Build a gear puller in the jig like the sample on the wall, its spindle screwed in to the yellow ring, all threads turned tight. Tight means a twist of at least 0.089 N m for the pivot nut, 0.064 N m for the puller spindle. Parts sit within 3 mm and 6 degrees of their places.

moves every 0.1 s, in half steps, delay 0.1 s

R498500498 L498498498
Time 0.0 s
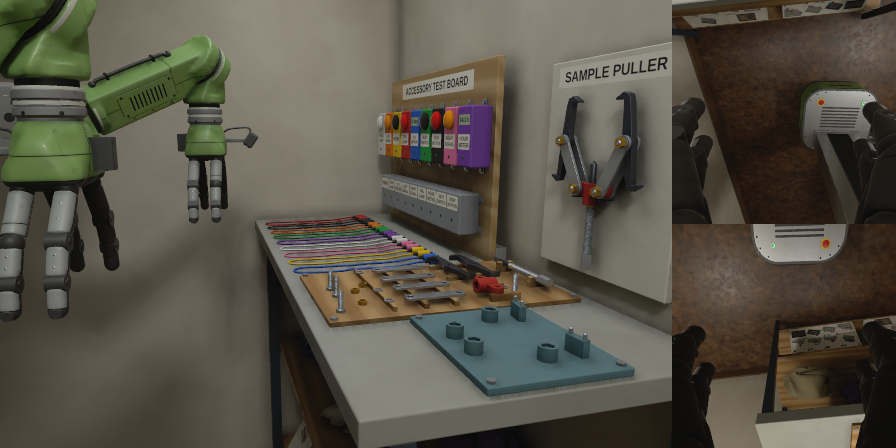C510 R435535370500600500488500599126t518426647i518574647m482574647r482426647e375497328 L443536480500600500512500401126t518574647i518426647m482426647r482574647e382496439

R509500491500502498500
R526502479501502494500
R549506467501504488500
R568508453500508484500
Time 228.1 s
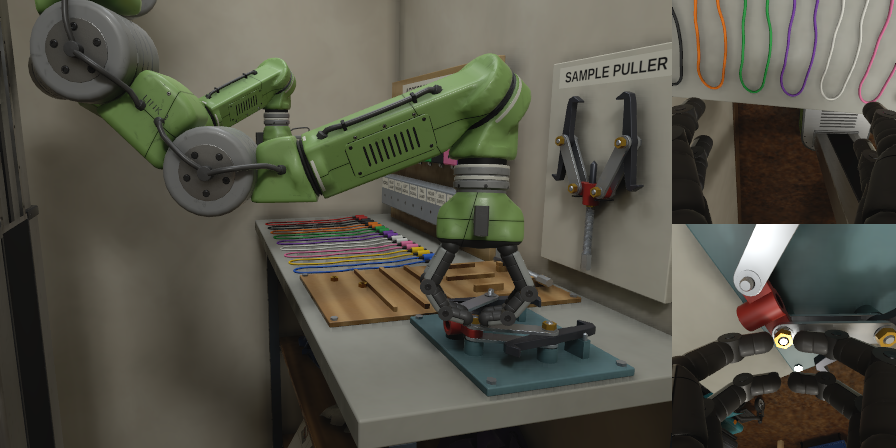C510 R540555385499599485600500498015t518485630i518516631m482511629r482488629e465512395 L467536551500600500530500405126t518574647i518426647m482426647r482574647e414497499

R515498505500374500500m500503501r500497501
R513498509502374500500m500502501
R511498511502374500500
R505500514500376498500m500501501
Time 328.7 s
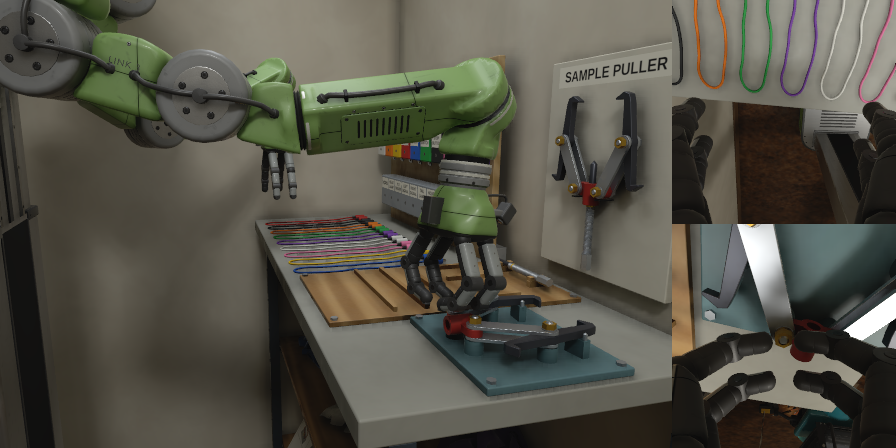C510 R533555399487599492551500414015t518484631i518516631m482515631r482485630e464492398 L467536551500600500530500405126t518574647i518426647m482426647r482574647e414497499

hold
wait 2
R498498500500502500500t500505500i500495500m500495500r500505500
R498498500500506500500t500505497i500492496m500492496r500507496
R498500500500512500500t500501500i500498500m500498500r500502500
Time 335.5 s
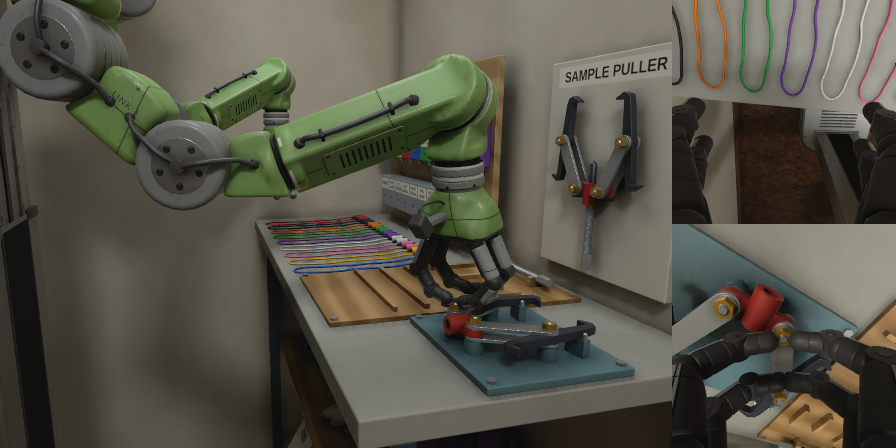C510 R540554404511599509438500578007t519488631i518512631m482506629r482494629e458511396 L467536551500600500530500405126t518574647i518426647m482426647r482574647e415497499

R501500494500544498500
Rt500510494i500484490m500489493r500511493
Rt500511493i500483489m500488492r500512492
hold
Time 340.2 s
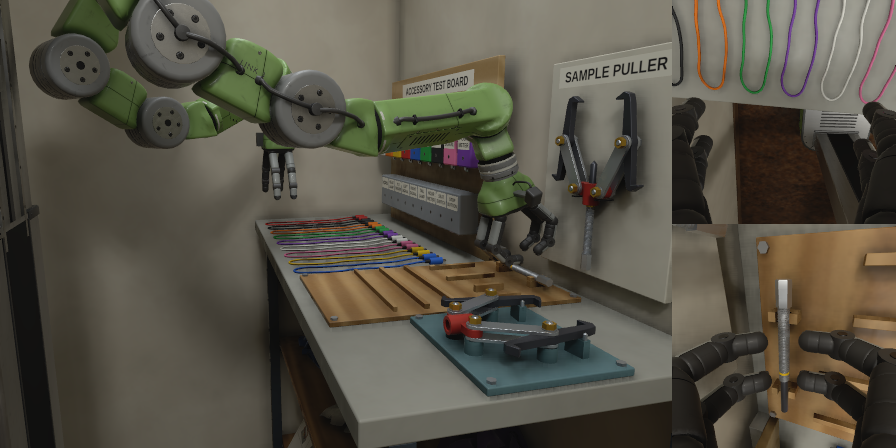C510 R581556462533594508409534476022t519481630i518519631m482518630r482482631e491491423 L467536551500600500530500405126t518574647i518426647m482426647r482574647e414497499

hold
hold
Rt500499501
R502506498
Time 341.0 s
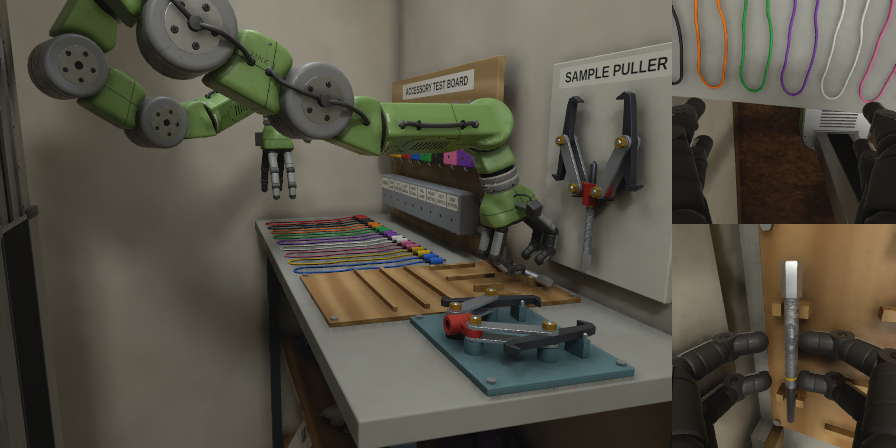C510 R582561463535593509409536478021t519481631i518519631m482518630r482482631e491492423 L467536551500600500530500405126t518574647i518426647m482426647r482574647e414497499

R500514498
R500506498
hold
hold
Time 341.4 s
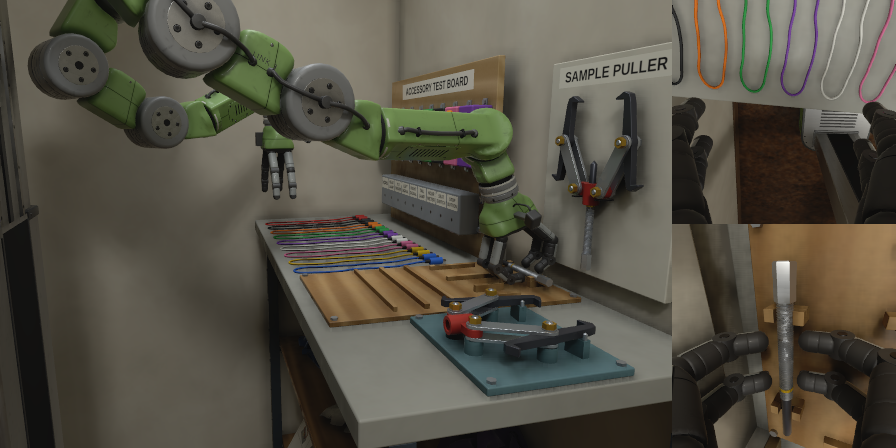C510 R582563463535593509410537478021t519481631i518519631m482518630r482482631e491492424 L467536551500600500530500405126t518574647i518426647m482426647r482574647e414497499

hold
Rt500505500i500495500m500495500r500505500
hold
Rt500505500i500495500m500495500r500505500
Rt500503500i500495500m500495500r500505500
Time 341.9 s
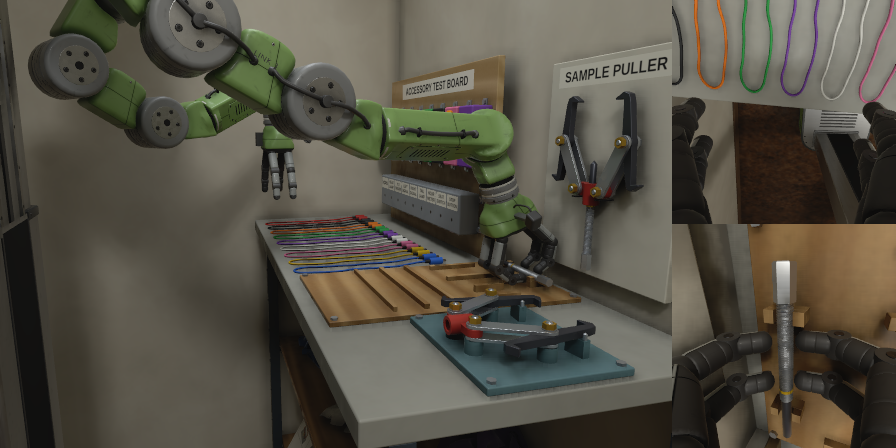C510 R582563463535593509409536478013t519486631i518515630m482514630r482486631e492492424 L467536551500600500530500405126t518574647i518426647m482426647r482574647e414497499

Rt500503500i500495500m500495500r500505500
Rt500501500i500499500m500501500r500500499
Rt500501498i500496498m500496498r500505497
Rt500504496i500492495m500491495r500510494
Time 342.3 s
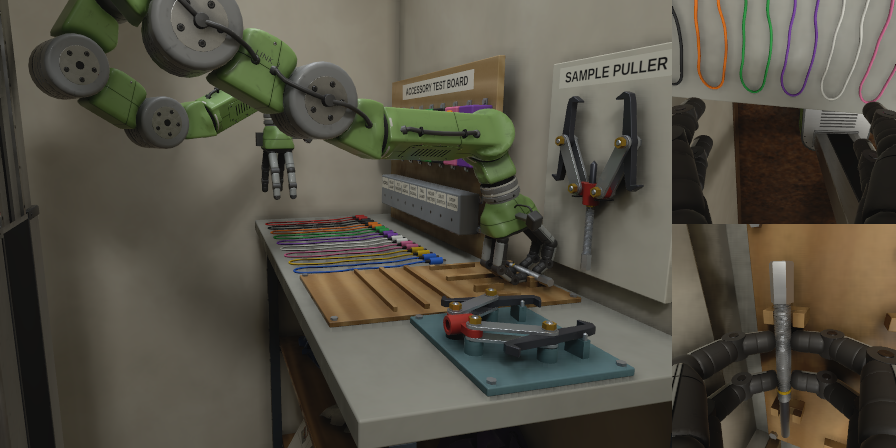C510 R582563463534594508409535478009t519487631i518512631m482513631r482487631e492492424 L467536551500600500530500405126t518574647i518426647m482426647r482574647e414497499

Rt500507495i500488493m500487493r500513493
hold
R498492498i500491494
R498480498i500491495m500489494
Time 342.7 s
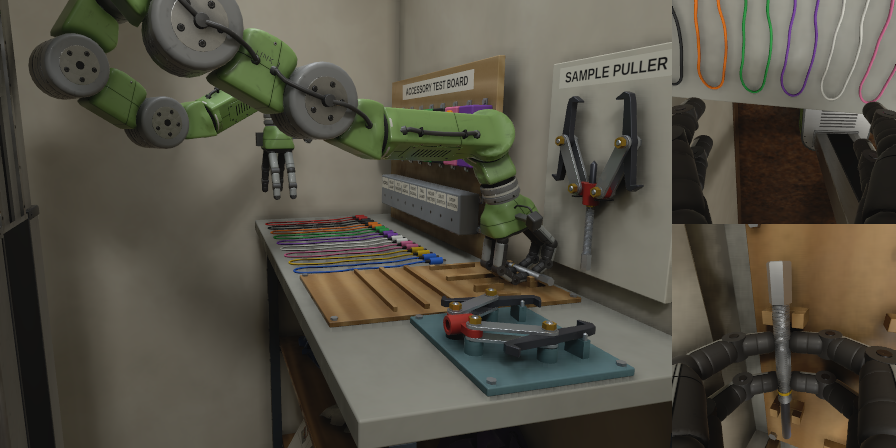C510 R582564463534594508409535478006t519488630i518510629m482511630r482489630e492492424 L467536551500600500530500405126t518574647i518426647m482426647r482574647e414497499

R491470491500504502500
R478466476498512502500
R455468454498526504500
R433478434497540506500
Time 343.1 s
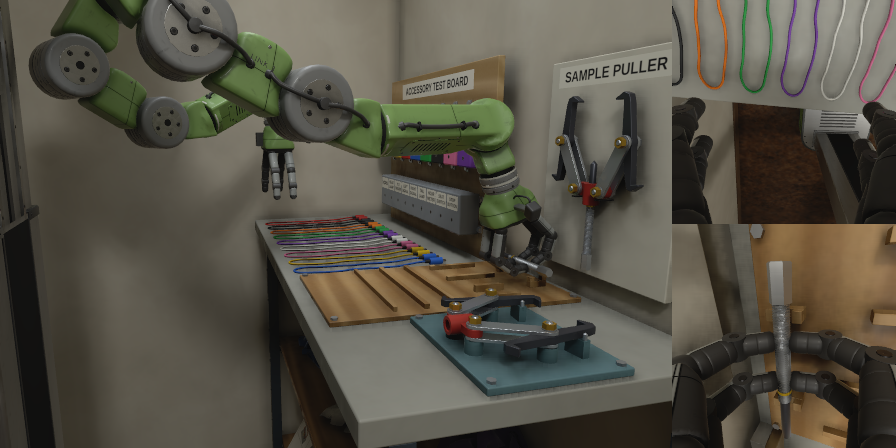C510 R579558460534594506408534483006t519488630i518510629m482511630r482489630e487496421 L467536551500600500530500405126t518574647i518426647m482426647r482574647e414497499

R418486418497550508500
R413488412495554507500
R413488412495554507500
R413490412492554505500
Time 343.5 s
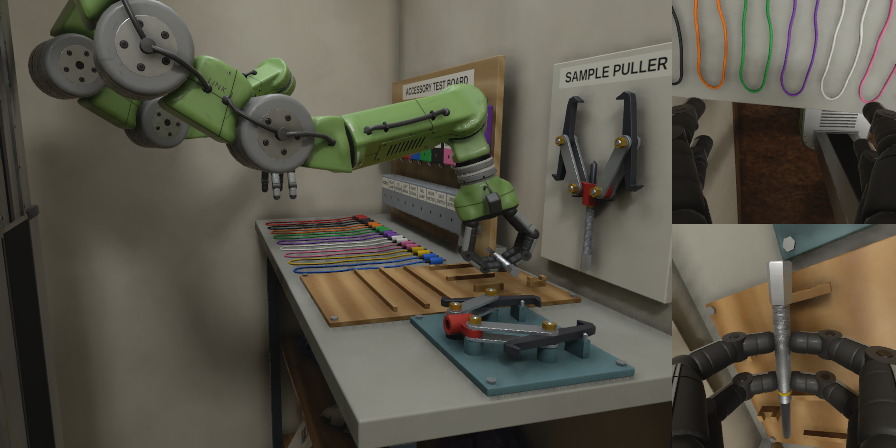C510 R563555443530595493406531515006t519488630i518510629m482511630r482489630e473505414 L467536551500600500530500405126t518574647i518426647m482426647r482574647e414497499

R413490414492554503500
R413490414492554499500
R413490412492554497500
R411490412490554497500
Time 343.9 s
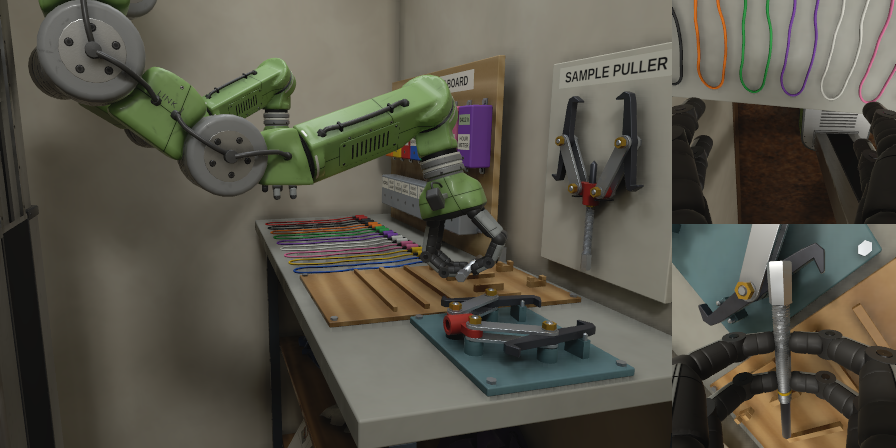C510 R545553426525595480418532547006t519488630i518510629m482511630r482489630e459510406 L467536551500600500530500405126t518574647i518426647m482426647r482574647e414497499

R413490412489554495500
R413490412487554493500
R413490412487552491500
R413490412487552489500
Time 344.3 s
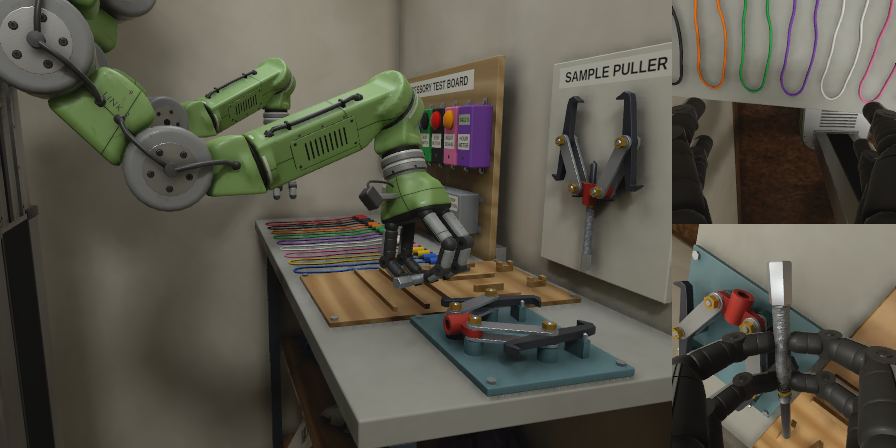C510 R527550408519592465442539571006t519488630i518510629m482511630r482489630e444512399 L467536551500600500530500405126t518574647i518426647m482426647r482574647e415497499

R415498414487550487500
R415514416486550485500
R431534432487540489500
R458556458491524493500e461508488
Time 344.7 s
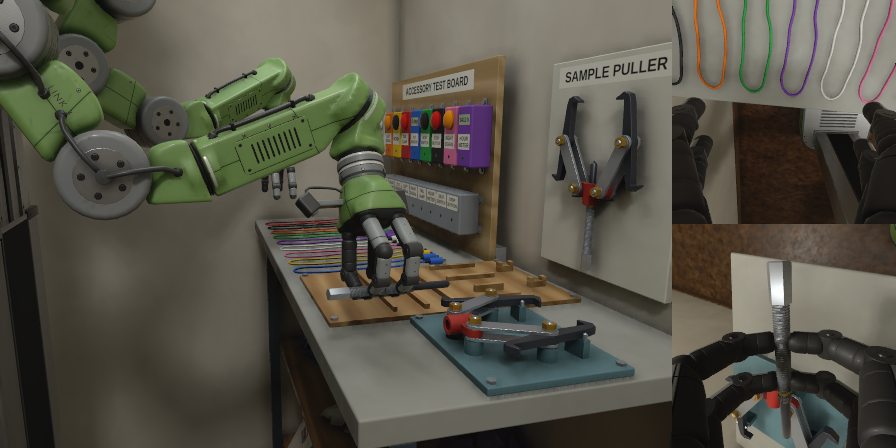C510 R510551390514587453473549583006t519488630i518510629m482511630r482489630e430513394 L467536551500600500530500405126t518574647i518426647m482426647r482574647e415497500

R484554481e481504494
R495532494
hold
R498498500500500500500
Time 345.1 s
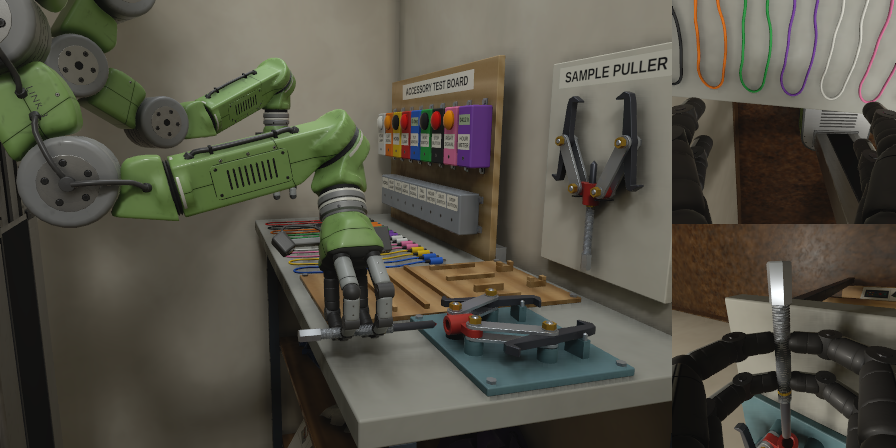C510 R507560387512585449480552583006t519488630i518510629m482511630r482489630e427514393 L467536551500600500530500405126t518574647i518426647m482426647r482574647e415497500

hold
hold
R500500498
R506500499 B497501500
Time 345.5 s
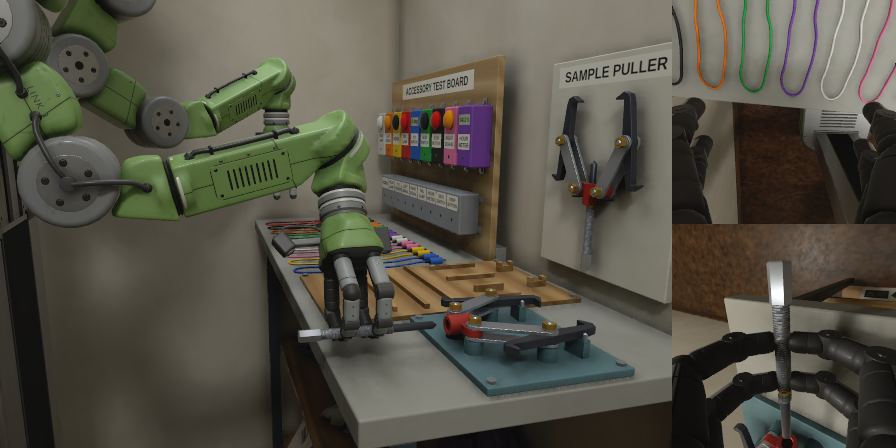C510 R507560387512585449480552583006t519488630i518510629m482511630r482489630e427514393 L467536551500600500530500405126t518574647i518426647m482426647r482574647e415497500

R512498501 B494501500
R516496502 B490502500
R518496502 B488502500
R522498502 B486503500
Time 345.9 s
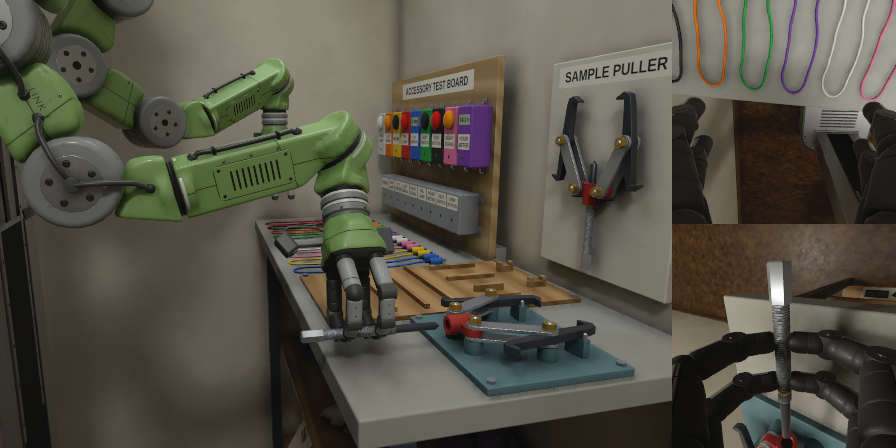C510 R508560387512585449480552583006t519488630i518510629m482511630r482489630e427514394 L464536550500600500530500405126t518574647i518426647m482426647r482574647e411497499

R524498504 B486502500
R528500503 B486503500
R528500503 B486502500
R524498502t500505497i500492496m500489493r500512492 B488502500
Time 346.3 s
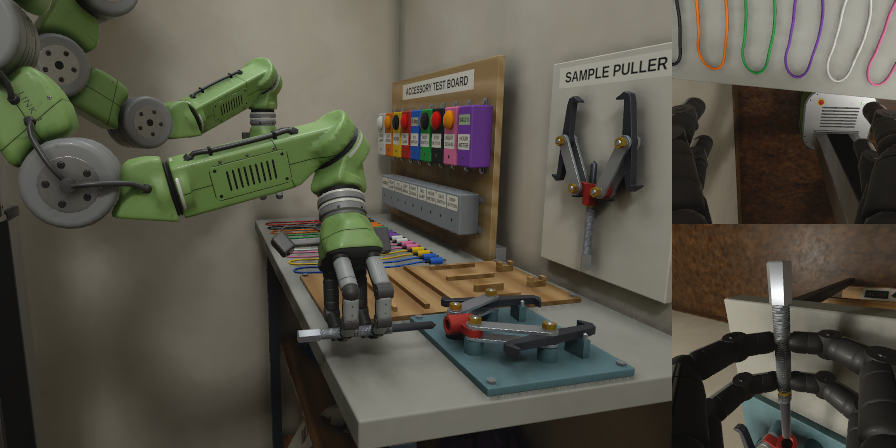C510 R507560387512585449480552583006t519488630i518510629m482511630r482489630e427514395 L458536550500600500530500405126t518574647i518426647m482426647r482574647e405497498

R518496502 B490502500
R510498499 B493502500
R506500501
hold
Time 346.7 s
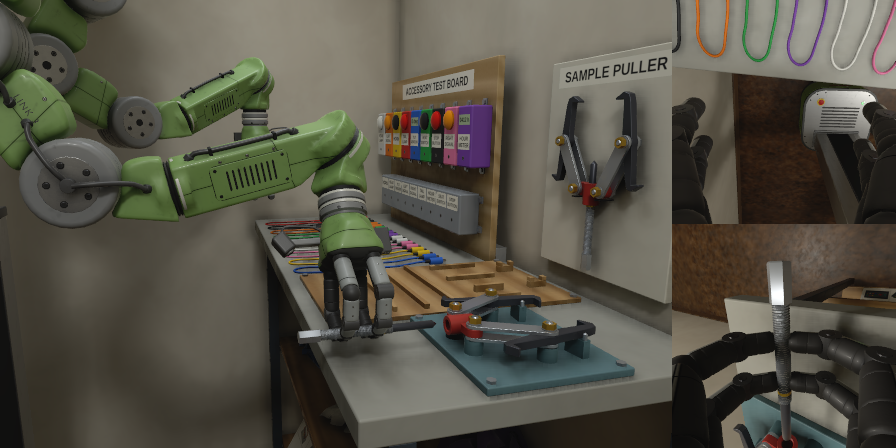C510 R507560387512585449480552583006t519488630i518510629m482511629r482489630e426514395 L454536549500600500530500405126t518574647i518426647m482426647r482574647e402497498

hold
hold
hold
hold
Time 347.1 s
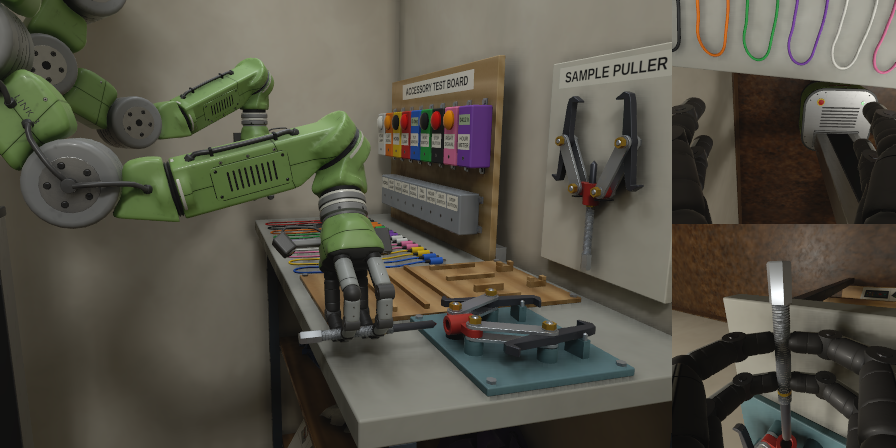C510 R508560387512585449480552583006t519488630i518510629m482511629r482489630e427514395 L455536549500600500530500405126t518574647i518426647m482426647r482574647e402497498

hold
R500500500500502498500
R506502499
R510502501
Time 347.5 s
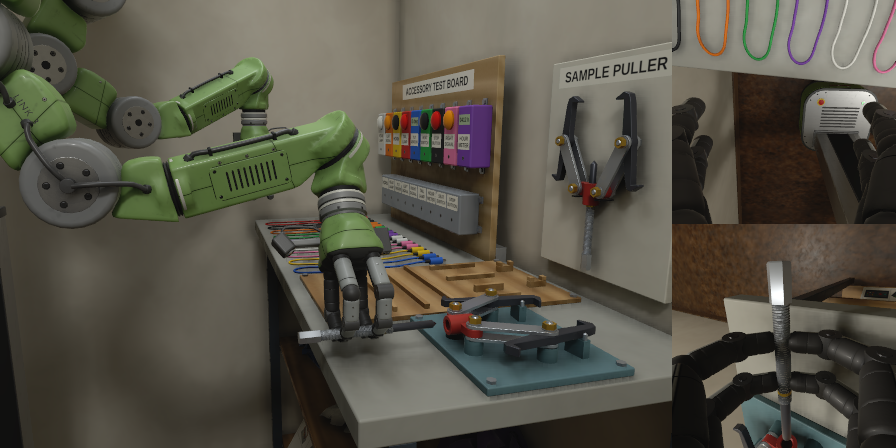C510 R507560387512585449481552583006t519488630i518510629m482511629r482489630e427515395 L454536549500600500530500405126t518574647i518426647m482426647r482574647e402497498

R512500501
R510498501
R510498501
R512498503500500498500
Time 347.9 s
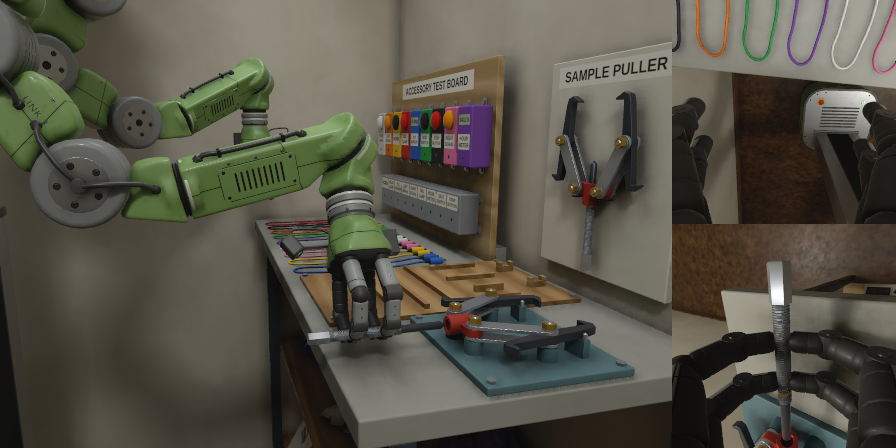C510 R510560387512585449481552583006t519488630i518510629m482511629r482489630e429515396 L455536549500600500530500405126t518574647i518426647m482426647r482574647e402497498

R517498504496500498500
R523498506488500497500
R529498507479500494500
R533500507471500493500
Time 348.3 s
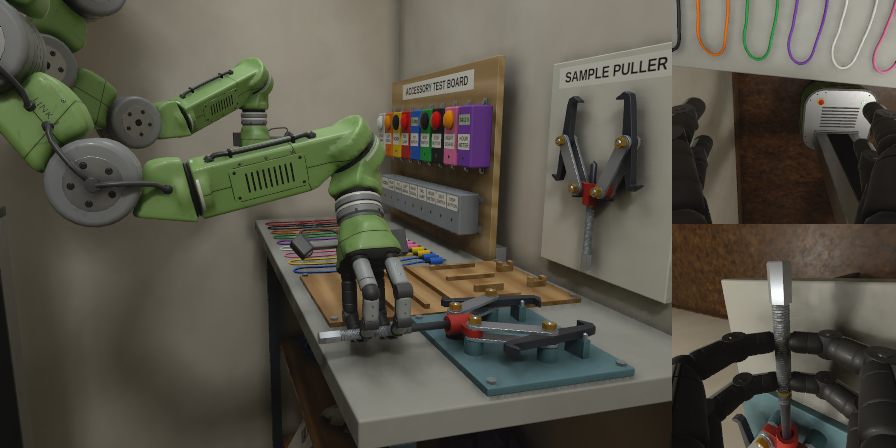C510 R514560388513582444482557580006t519488630i518510629m482511629r482489630e434514398 L454536549500600500530500405126t518574647i518426647m482426647r482574647e402497498

R533500509467500491500
R531498509467500491500
R527498507469500491500
R516498502481500494500
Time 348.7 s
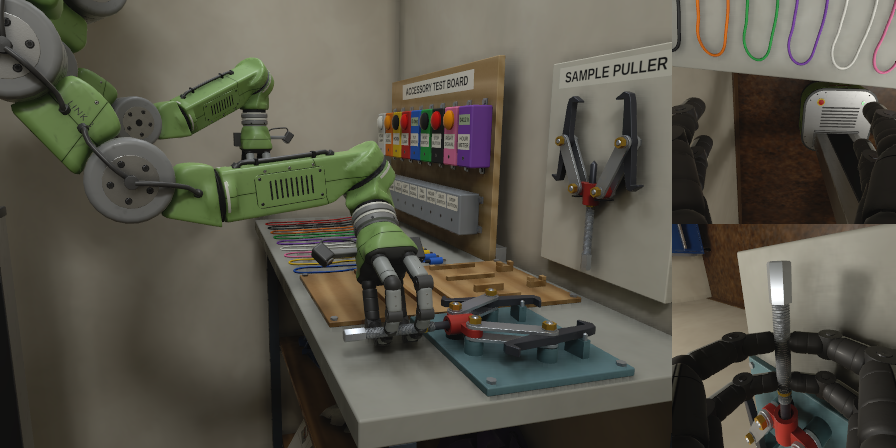C510 R521560389517566427486575565006t519488630i518510629m482511629r482489630e441514403 L454536549500600500530500405126t518574647i518426647m482426647r482574647e402497498

hold
hold
R496498498500498500500
R498498500
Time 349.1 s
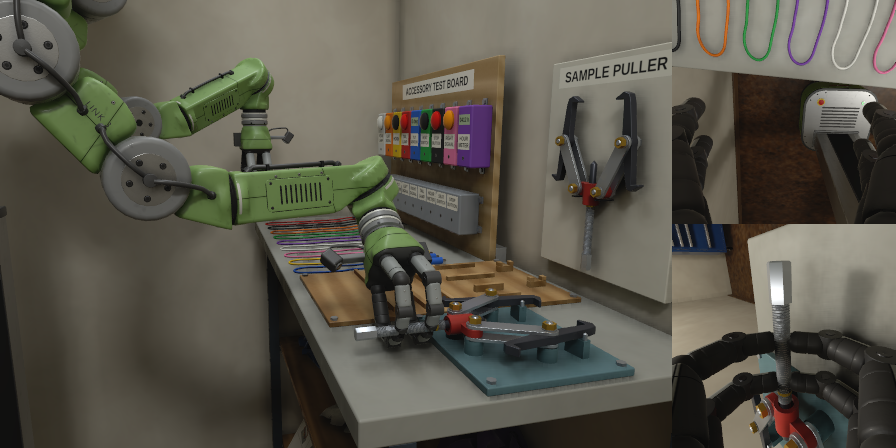C510 R523560390519561423487579560006t519488630i518510629m482511629r482489630e442514404 L454536549500600500530500405126t518574647i518426647m482426647r482574647e402497498

R502500502500500500500
R508500501
R508500501
R504500502502500500500
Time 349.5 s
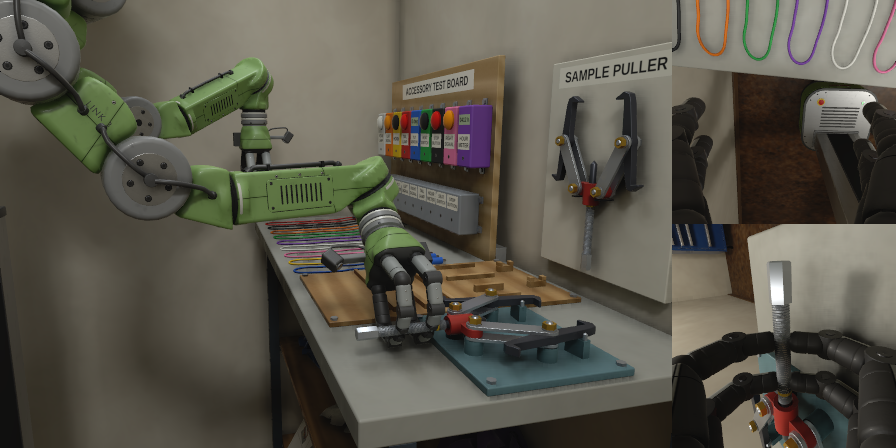C510 R524560390519561423487579560006t519488630i518510629m482511629r482489630e443514404 L454536549500600500530500405126t518574647i518426647m482426647r482574647e402497498

R500498500512500503500
R500498500531500507500
R500498498564500516500
R500498498593500523500
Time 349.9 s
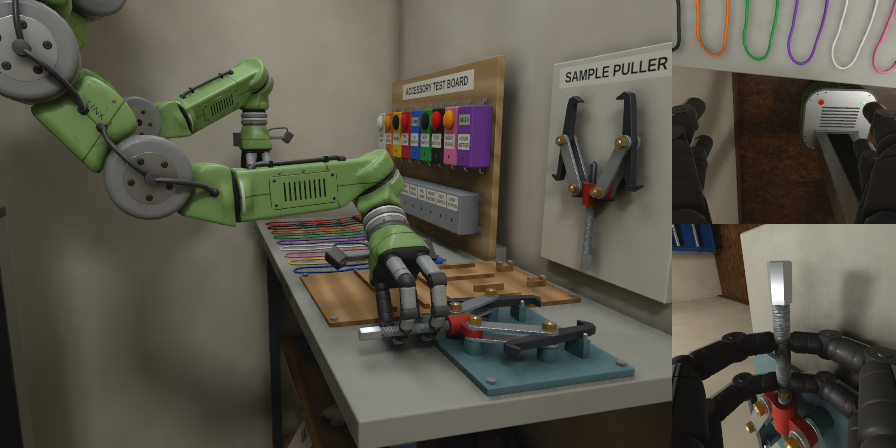C510 R524560390516572433484569571006t519488630i518510629m482510629r482489630e443513402 L454536549500600500530500405126t518574647i518426647m482426647r482574647e402497498

R500498498609500525500
R500498500613500525500
R500496500613500527500
R500496500611500527500
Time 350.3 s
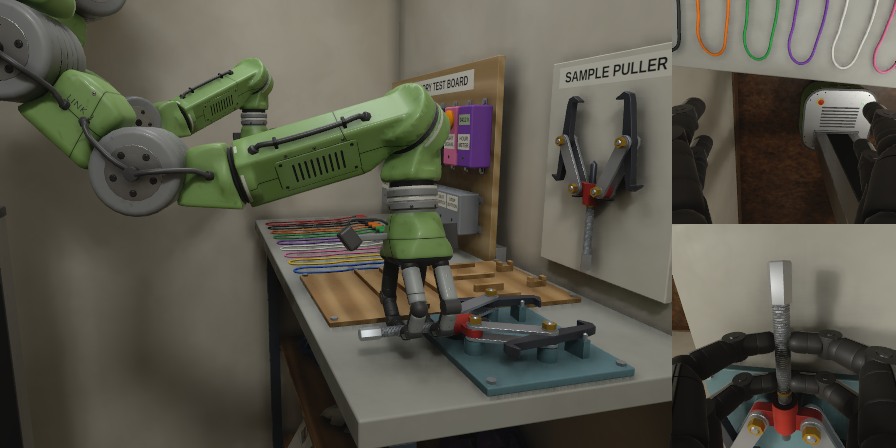C510 R524561392499600502478498598006t519488630i518510629m482510629r482489629e450510391 L454536549500600500530500405126t518574647i518426647m482426647r482574647e402497498

R500498498611500525500
R502496498605500522500
R502494498568502515500
R500494498527502505500
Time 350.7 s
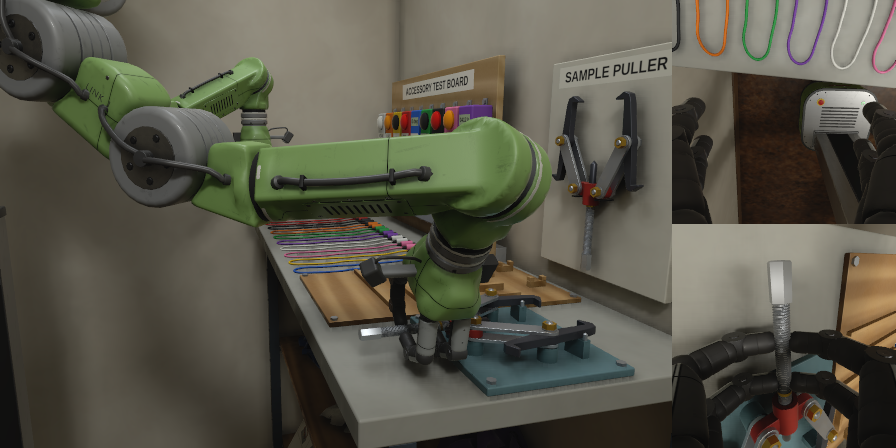C510 R524560394483570569485429568006t519488630i518510630m482511629r482489629e464505377 L454536549500600500530500405126t518574647i518426647m482426647r482574647e402497498

hold
hold
R500496498496498498500i500493496m500491495r500510495
R500498498494498497500t500502499i500497499m500496498r500504498
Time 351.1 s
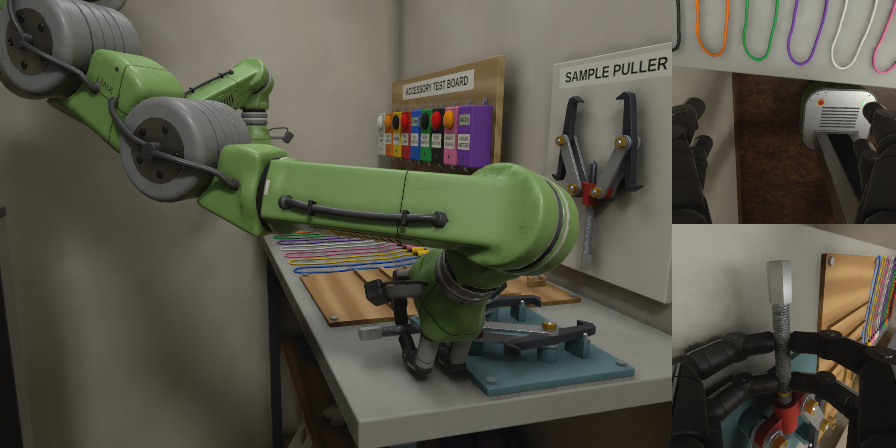C510 R524560394483566573486425565006t519488630i518510630m482511629r482489630e464505377 L454536549500600500530500405126t518574647i518426647m482426647r482574647e402497498

R500498498485498495500t500499500i500501500m500501500r500500499
R500498498471500493500r500499500
R496500498436498486500t500498499i500501499m500502499r500499499
R492502501406498479500t500498499i500501499m500502499r500498499
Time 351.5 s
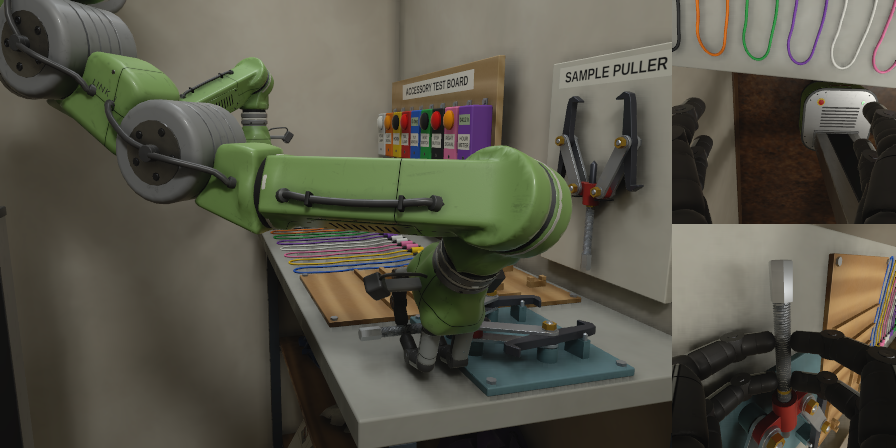C510 R524560394486577562482436575010t519487630i518513630m482513630r482487630e459507382 L454535549500600500530500405126t518574647i518426647m482426647r482574647e402497498

R490500501391500475500t500498500
R490500501387500473500r500499500
R492498499387500473500
R494500497387500473500i500501500
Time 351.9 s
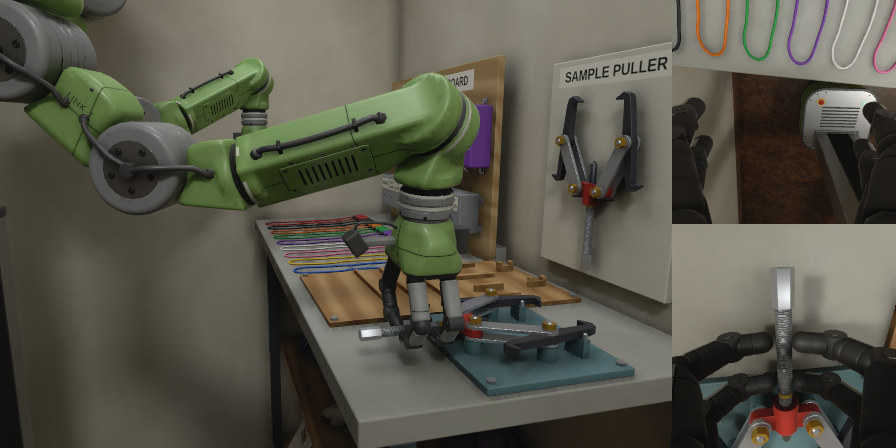C510 R523561392502600491477509597013t519485630i518514629m482514629r482486629e444512396 L454536549500600500530500405126t518574647i518426647m482426647r482574647e402497498

R494500497387500473500i500501501m500500501
R494500499395498474500i500501501r500499501
R496496500432498483500m500500501
Rm500501500
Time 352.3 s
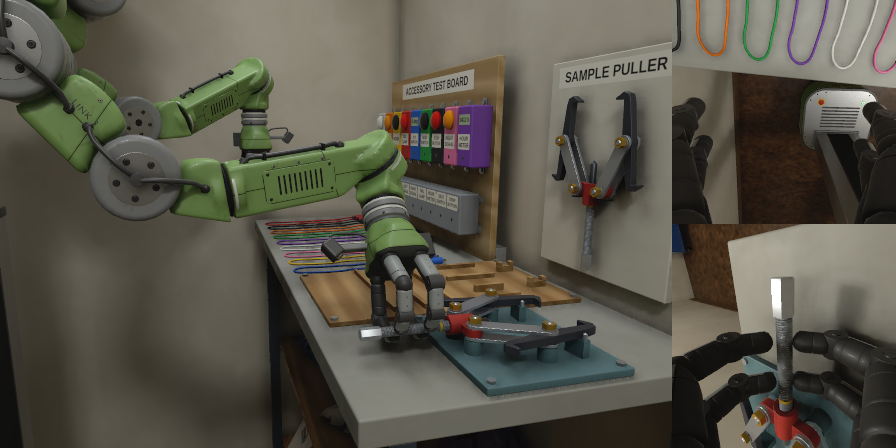C510 R522560390518565426485576563014t519485630i518515630m482514630r482485630e441514403 L454536549500600500530500405126t518574647i518426647m482426647r482574647e402497498

Rm500501500
Ri500501500
hold
hold
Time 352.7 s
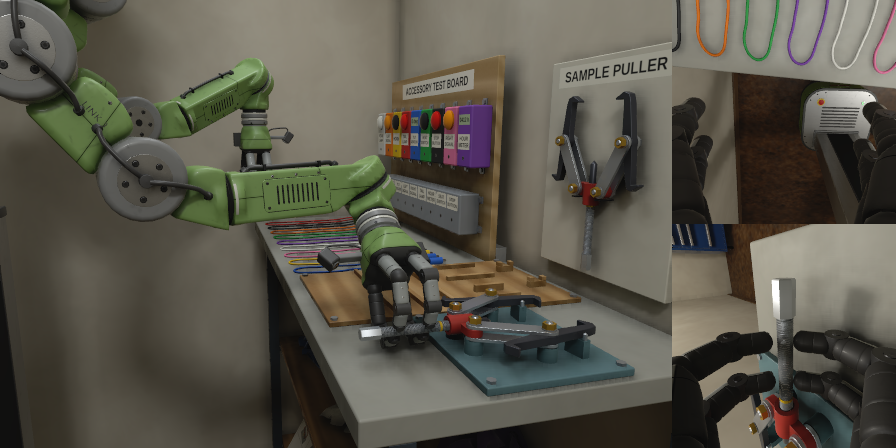C510 R522559389519561423486579560015t519484630i518515630m482515630r482485630e441514403 L454536549500600500530500405126t518574647i518426647m482426647r482574647e402497498

R500500500502500500500t500505500i500495500m500496500r500505500
R500500500504500502500i500495500
R500498500508500501500t500504501m500496501
R498498498517500504500t500501498i500495496m500495497r500505497
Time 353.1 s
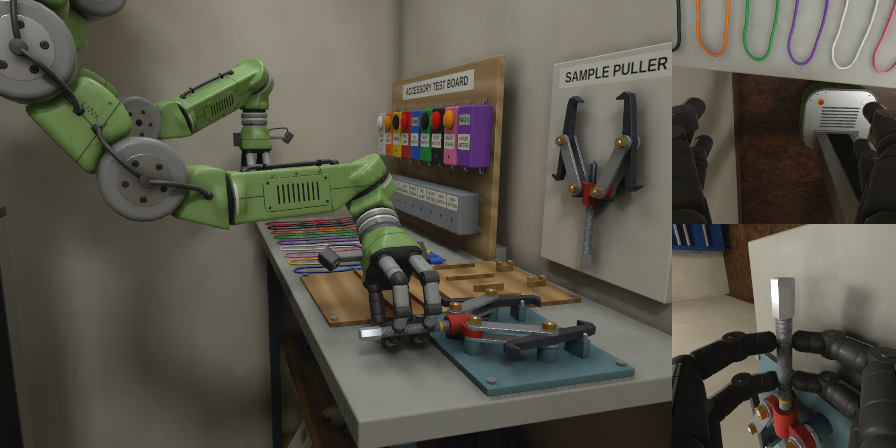C510 R522560390518564425485577562008t519488631i518513631m482513631r482488631e441514403 L454536549500600500530500405126t518574647i518426647m482426647r482574647e402497498

R498500496552500513500t500506495i500487491m500488492r500512492
R498502496591502523500t500509493i500483488m500484488r500516489
R498498498611502527500t500508495i500486491m500486491r500514491
R498496498615500527500t500507496i500487492m500488493r500513493
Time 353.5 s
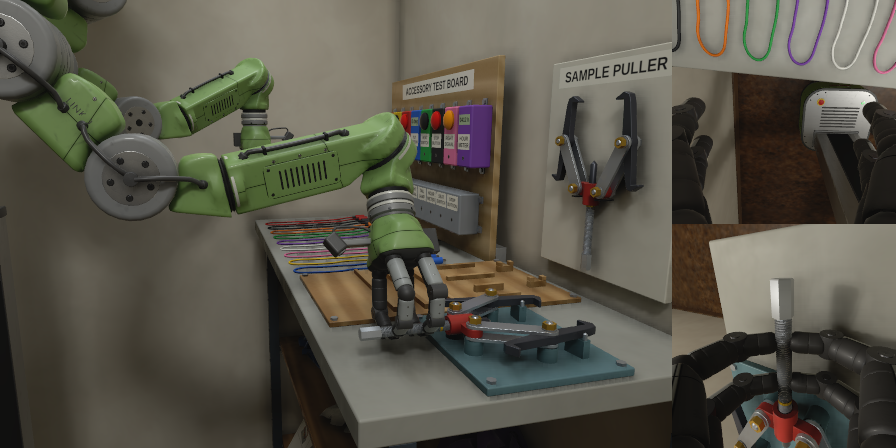C510 R522561391506595469478532592005t519489628i518511629m482511629r482490628e443512397 L454536549500600500530500405126t518574647i518426647m482426647r482574647e402497498

R498496498615500525500
R500496498617500527500i500487493r500512494
R500496498617500527500t500506497i500488493
R500496498609500525500
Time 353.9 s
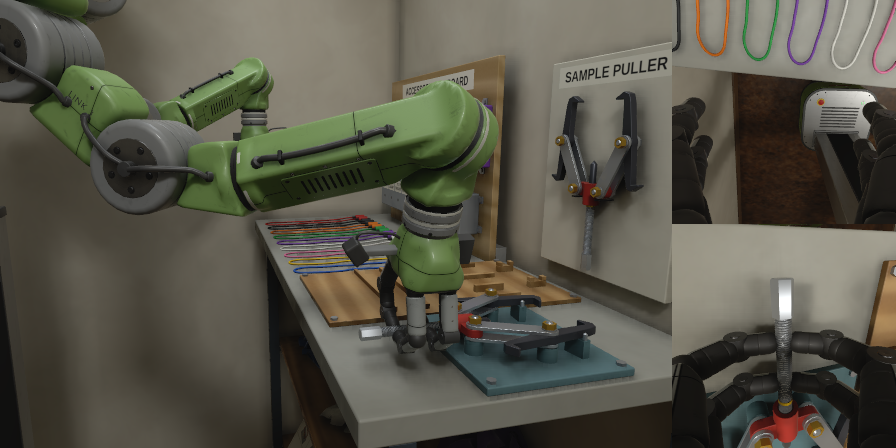C510 R521561393488587548480450584006t519489628i518511629m482511629r482489629e455508384 L454536549500600500530500405126t518574647i518426647m482426647r482574647e402497498

R500494496570502515500m500489494r500511494
R500494496529502505500t500505497i500489493
Rm500489494r500510495
Ri500490494m500490494r500509495
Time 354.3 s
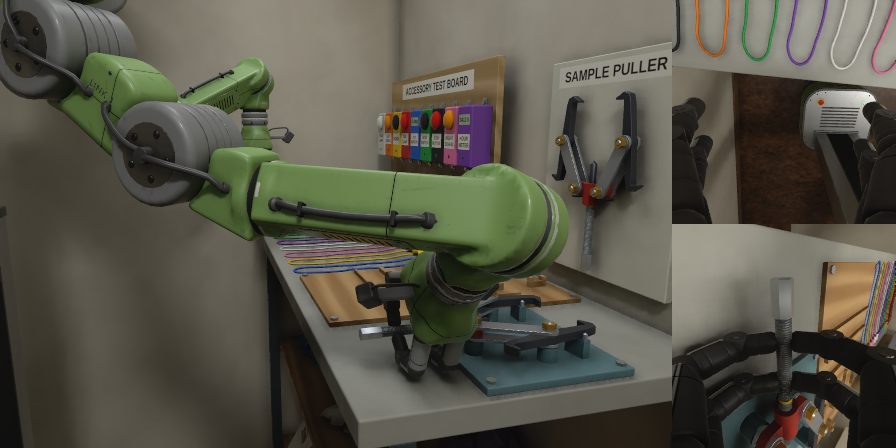C510 R521560394483566573484425564006t519489629i518511630m482511630r482489629e461506377 L454536549500600500530500405126t518574647i518426647m482426647r482574647e402497498

Rt500504498i500492496m500493496r500507496
R498498498496500500500t500501500i500497499m500497499r500503499
R498498498494500501500t500499500i500501500m500501500r500500499
R498498498486500497500r500499499
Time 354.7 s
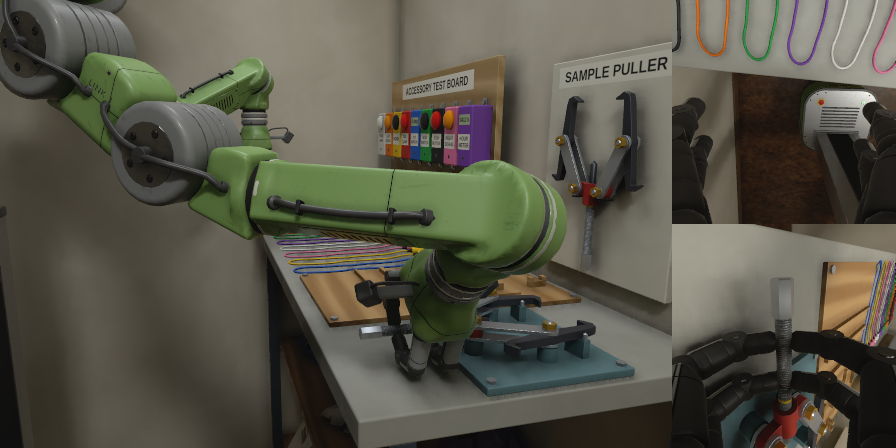C510 R521560393484568572484426566008t519488630i518512631m482512630r482488630e461506378 L454536549500600500530500405126t518574647i518426647m482426647r482574647e402497498

R498498500471500495500t500498499i500501499m500502499r500499499
R496500502439498488500i500501499r500499499
R496502502408498481500i500501499r500499500
R496500502391500475500
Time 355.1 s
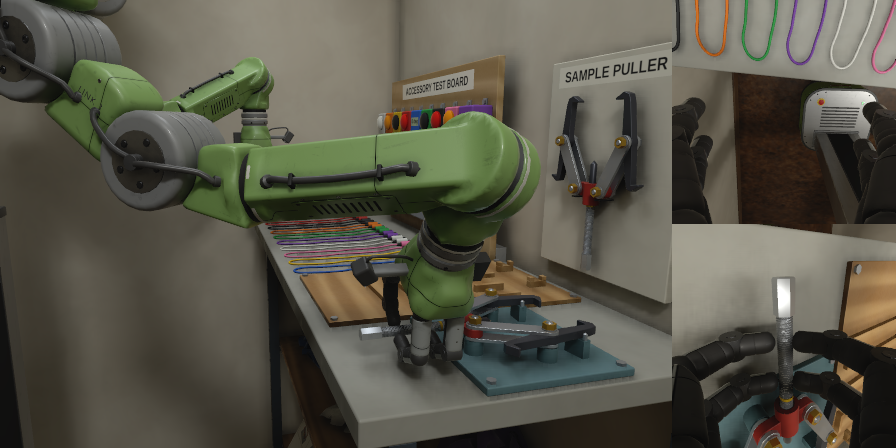C510 R522561392490591539479459589012t519486629i518514630m482514630r482487629e453509386 L455535549500600500530500405126t518574647i518426647m482426647r482574647e402497498

R496500502389500473500
R498498500389500473500
R498500500389500475500t500499501i500501501r500499501
R498502498389500475500m500501501
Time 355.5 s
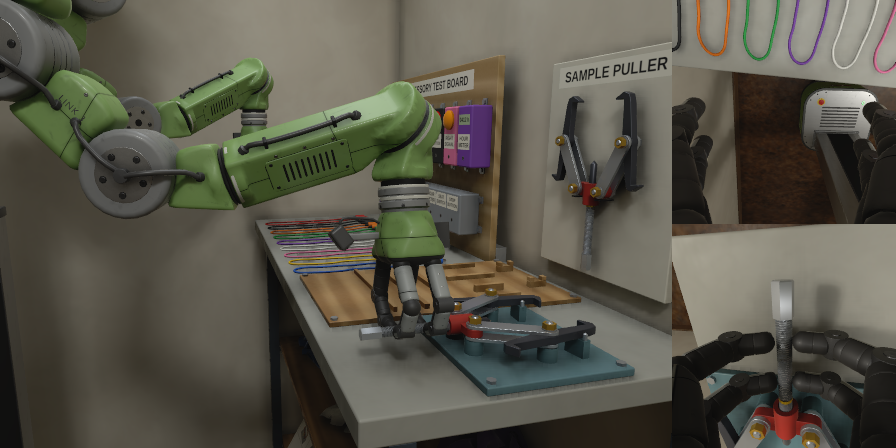C510 R522560390509592462479539590012t519486629i518514630m482514630r482486629e442513398 L454536549500600500530500405126t518574647i518426647m482426647r482574647e402497498

R500502500395498476500t500499501r500499501
R500498500432498483500r500499501
R500496500471498493500
Rt500499501r500499500
